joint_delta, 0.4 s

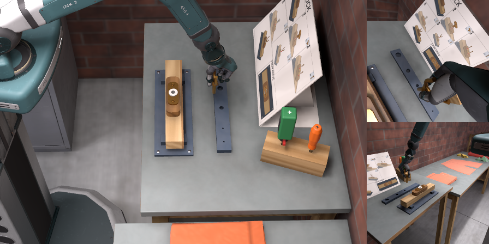R joints -28 67 88 6 1, 544 273 149, -28 -14 -95, 85 43 -31, 5, tips 15 32 124, 16 59 126, 6 44 63. Torso joints 966. Camera 624 -888 1603, -9 56 -82, 99 15 0

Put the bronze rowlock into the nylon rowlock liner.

R480420659423538495t502517494i502485494m500501499
